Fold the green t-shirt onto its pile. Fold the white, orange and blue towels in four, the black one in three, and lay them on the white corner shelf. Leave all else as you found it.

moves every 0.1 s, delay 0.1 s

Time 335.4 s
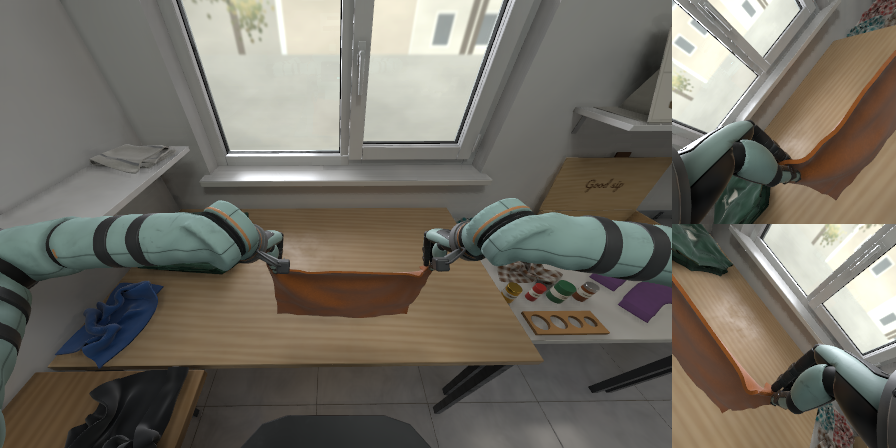C541 R549595326500600499487501599000t509531605i516542605m503538603e622548276 L468595326499600499486499401000t512471606i515459605m506461606e390555295 E500540

R500532505 L499532504
R500530515 L499530515
R500526523502500500500 L499526524501500500500
R500523528503500500500 L499523528503500500500
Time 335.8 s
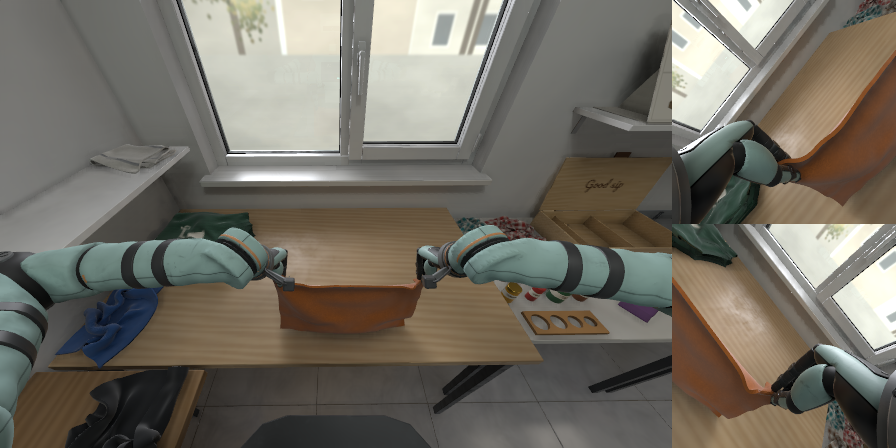C541 R549609329500600497487503599000t509531604i516542605m503538603e621558278 L468609329500600497486497401000t512471606i515459605m506461606e391565294 E500540

R500521529504500500500 L499521529504500499500
R500518530505500501500 L499519530505500499500
R500517531505500501500 L499517531505500499500
R500517532505500500500 L499516531505500499500
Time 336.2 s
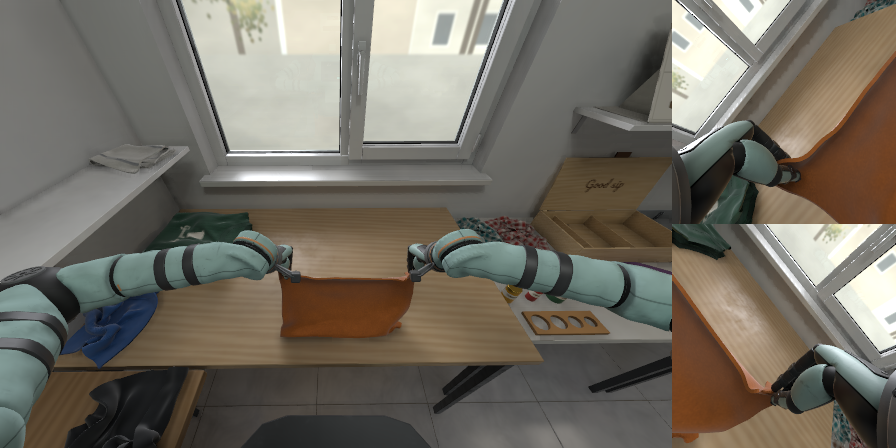C541 R549620342500600502486498599000t509531604i516542605m503538603e617566281 L468620342500600502486502401000t512471606i515459605m506461606e393573293 E500540

R500517532505500500500 L499517532505500499500
R500517531506500501500i500486494 L499518532506500499500
R500517531506500501500 L499517531506500499500
R500517531506500501500m501497499 L499517531506500499500
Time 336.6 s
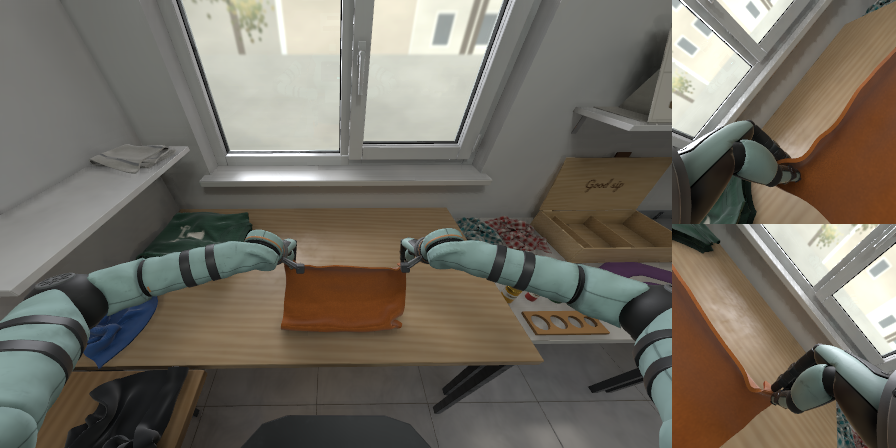C541 R549628357499600508486492599000t510534604i517539604m503539603e611574285 L468628357501600508486508401000t512471606i515459605m506461606e398578294 E500540

R500518531506500501500t504516493m501496498 L499518531507500499500
R500518531507500501500i498490495m501495498e481512511 L499518531507500499500
R500518531507500501500i498493496m501496498 L499517531506500499500
R500517531507500501500 L500517531506500499500
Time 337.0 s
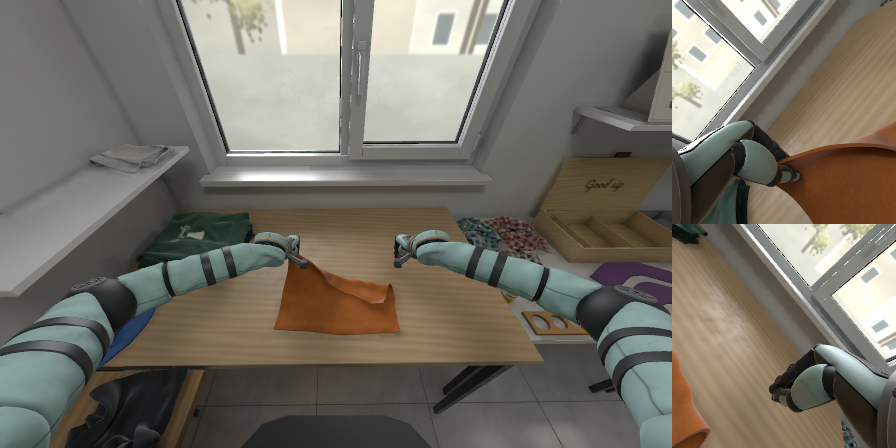C541 R550638371498599516486484598000t510535603i518537604m503540604e604580289 L467637371502599516486516402000t512471606i515459605m506461606e405583296 E500540

R500518530507501501500 L500518530507500499500
R500518530507501501500t503512495i499494497m500497498 L499519530508500499500e527508507
R499518530507500501500t502503499i499500500m499500500 L499519530508500499500
R499516527507500501500t502501500i500501501m499501501 L499516527507500499500
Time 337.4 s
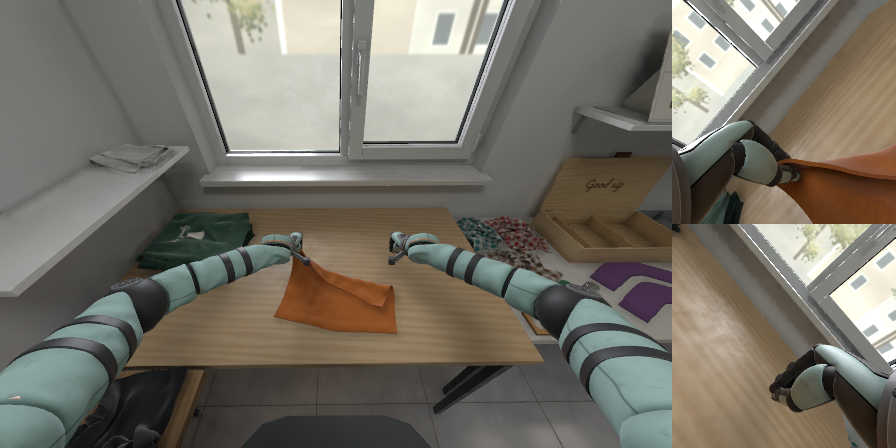C541 R550647385497597525487475596000t511536603i518538604m504540604e593586293 L468647385503597525486525404000t512471606i515459605m506461606e415587299 E500540

R500514523506500501500 L499513523506500499500
R500510518505500500500t501502499 L500510517505500499500
R500506512504500500500 L500506512
R500501506m501499499 L500501506502499500500
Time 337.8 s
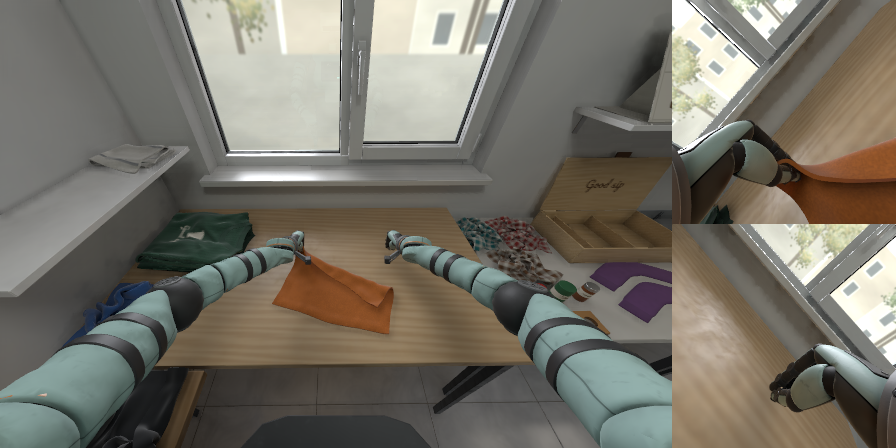C541 R550655396496595532487468594000t511534604i519541605m503541605e578589297 L468654396505595532486533406000t512471606i515459605m506461606e429590301 E500540

hold
R500497498501501500500 L499498498
hold
hold
